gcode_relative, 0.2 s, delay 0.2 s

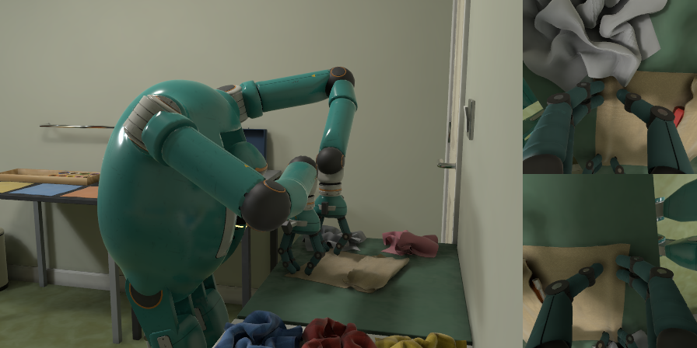R 299 -54 837, 0 -1 -100, -97 24 0, 18, tips 0 -18 145, 12 16 146, -12 17 146. L 341 116 837, 1 0 -100, 97 -25 1, 17, tips 0 18 145, 12 -16 146, -12 -16 146. Base. Camera 572 -1354 1299, -27 95 -17, 96 27 -1

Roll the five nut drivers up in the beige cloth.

T1 G91 G1 X0.0 Y0.0 Z0.0 A0.0 B0.0 C0.0 S8.3
T1 M100 (thumb) 0.0 2.2 -0.8
T1 M100 (index) 0.0 -2.4 -0.6
T1 M100 (middle) 0.0 -2.2 -0.9
T2 G91 G1 X0.0 Y0.0 Z0.0 A0.0 B0.0 C0.0 S8.0
T2 M100 (thumb) 0.0 -1.0 0.0
T2 M100 (index) 0.0 2.2 -0.9
T2 M100 (middle) 0.0 1.0 -1.0
